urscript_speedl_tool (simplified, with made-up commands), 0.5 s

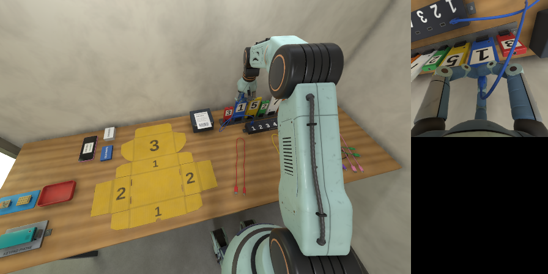R 202 566 647, 4 99 15, -86 -4 51, 2, tips 0 -6 132, 9 -2 131, -6 10 132. Base. Camera 1509, 0 82 58, 100 0 0

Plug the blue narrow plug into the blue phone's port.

speedl(in_tool([0.001, -0.001, 0.006, 0.00, 0.00, 0.00]), a=5)
rq_move(249)
set_thumb([0.000, 0.000, 0.000])
set_index([0.000, 0.000, 0.000])
set_middle([0.000, 0.000, 0.000])
set_base([0.000, 0.000, 0.000])
